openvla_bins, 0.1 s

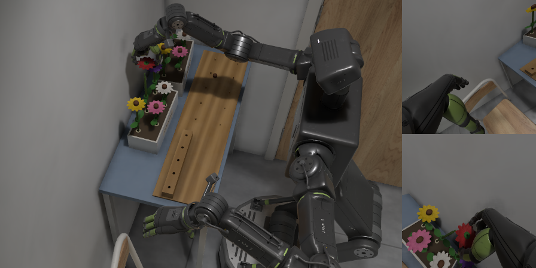R -193 -253 1664, -4 60 80, -100 -3 -3, 38, tips 15 11 124, 15 83 126, 6 45 65, -10 42 58, -22 41 53. L -83 260 1283, -5 60 80, 97 23 -11, 96, tips 15 12 123, 21 -106 124, 4 -106 125, -13 -107 122, -28 -104 102. Base. Camera 2254, 5 -60 -80

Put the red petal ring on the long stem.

127 134 126 128 128 129 61 128 128 128 128 128 128 128 128 128 128 128 128 128 128 128 128 128 128 128 128 128 255 128 128 128 128 128 128 128 128 128 128 128 128 128 128 128 128 128 128
